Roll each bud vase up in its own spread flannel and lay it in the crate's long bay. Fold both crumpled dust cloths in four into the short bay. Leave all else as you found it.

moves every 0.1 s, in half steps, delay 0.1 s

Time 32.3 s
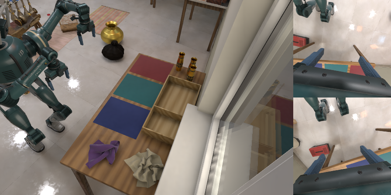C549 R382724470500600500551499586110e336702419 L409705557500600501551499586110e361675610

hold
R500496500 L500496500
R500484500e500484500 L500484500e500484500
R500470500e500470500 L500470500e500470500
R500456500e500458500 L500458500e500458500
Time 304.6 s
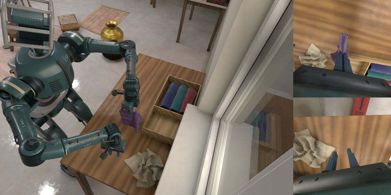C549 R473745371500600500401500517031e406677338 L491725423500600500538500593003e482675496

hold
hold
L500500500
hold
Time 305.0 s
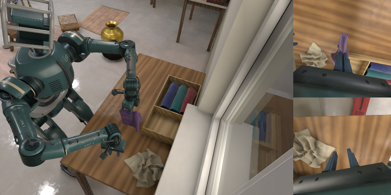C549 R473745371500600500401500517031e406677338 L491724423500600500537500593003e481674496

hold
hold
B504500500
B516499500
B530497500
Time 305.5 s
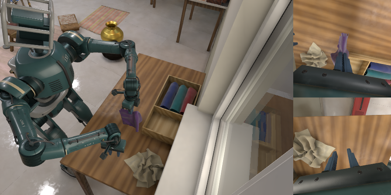C549 R474745371500600500401500517031e409677337 L492724422500600500537500593003e484674495

B538497500
B533497500
B518499500
hold
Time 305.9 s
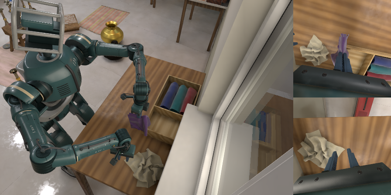C549 R487746364500600501401500517031e420677331 L505724415499600500537500593003e495674489

hold
hold
hold
hold
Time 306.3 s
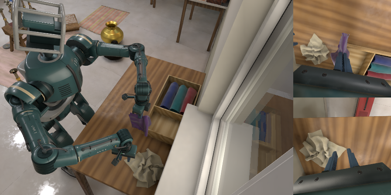C549 R487745364500600500401500517031e420677331 L505724416500600500537500593003e495674489

R500500500
hold
hold
hold
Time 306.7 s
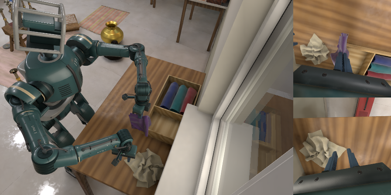C549 R487745364500600500401500517031e420677331 L505724416500600500537500593003e495674489

hold
hold
hold
hold
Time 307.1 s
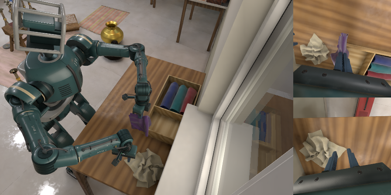C549 R487745364500600500401500517031e420677331 L505724416500600500537500593003e495674489

hold
hold
hold
hold
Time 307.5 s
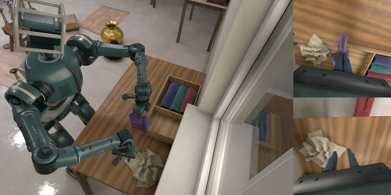C549 R487745364500600500401500517031e420677331 L505724416500600500537500593003e495674489

hold
hold
hold
L503500497
L509500490
